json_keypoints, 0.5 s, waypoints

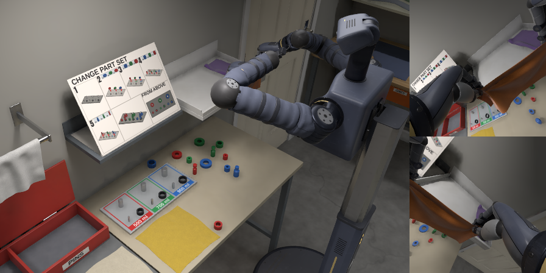R 475 -97 537, 24 0 -97, 97 8 24, 0, tips 15 41 124, 21 51 126, 3 48 126, -12 47 122, -28 49 109. L 473 99 537, 24 1 -97, -97 7 -24, 0, tips 14 -43 124, 22 -53 126, 2 -51 126, -13 -47 122, -28 -49 109. Base. Camera -310 1377 1431, 46 -64 -62, -79 -61 4
{"right": {"points": [446.2, -97.8, 653.7, 465.3, -98.2, 534.8, 484.7, -96.6, 539.6], "thumb": [15.2, 41.0, 123.9], "index": [21.4, 51.1, 125.9], "middle": [3.1, 47.8, 126.2], "ring": [-12.5, 47.0, 121.7], "little": [-27.8, 48.8, 108.9]}, "left": {"points": [444.1, 98.5, 653.6, 463.6, 100.0, 534.8, 483.0, 98.6, 539.6], "thumb": [14.1, -43.1, 124.3], "index": [22.1, -52.9, 126.4], "middle": [2.1, -50.6, 126.4], "ring": [-12.9, -46.7, 121.8], "little": [-27.8, -49.4, 109.3]}, "base": [0.0, 0.0, 0.000]}

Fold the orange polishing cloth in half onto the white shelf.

{"right": {"points": [445.9, -96.8, 653.8, 465.1, -97.4, 534.9, 484.4, -95.9, 539.7], "thumb": [20.4, 77.8, 102.6], "index": [18.0, 27.2, 113.3], "middle": [5.5, 36.0, 119.6], "ring": [-12.1, 46.6, 122.0]}, "left": {"points": [444.1, 100.0, 653.6, 463.4, 101.3, 534.8, 483.2, 100.0, 539.7], "thumb": [21.0, -82.0, 101.3], "index": [18.4, -27.5, 113.3], "middle": [5.4, -36.0, 117.9], "ring": [-12.7, -47.5, 121.6], "little": [-27.7, -49.3, 109.3]}}
